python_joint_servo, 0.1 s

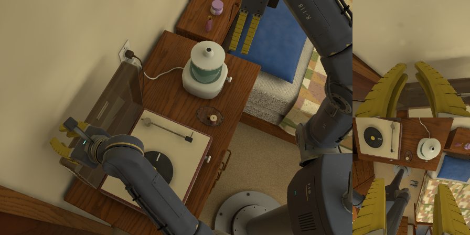R joints 169 -9 126 62 -58 164 83, 348 -398 1656, 0 0 -100, -39 -92 0, 110. L joints 115 -10 -74 34 -127 69 4, 841 -171 1509, 79 -39 -47, -44 -90 -1, 19. Camera 540 117 2284, -1 -40 -92, -100 2 0
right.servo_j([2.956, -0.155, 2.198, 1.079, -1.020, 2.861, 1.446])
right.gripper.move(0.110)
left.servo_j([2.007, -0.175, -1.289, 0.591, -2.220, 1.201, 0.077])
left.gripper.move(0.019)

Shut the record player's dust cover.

left.servo_j([2.007, -0.045, -1.319, 0.869, -2.254, 1.275, 0.201])
left.gripper.move(0.018)
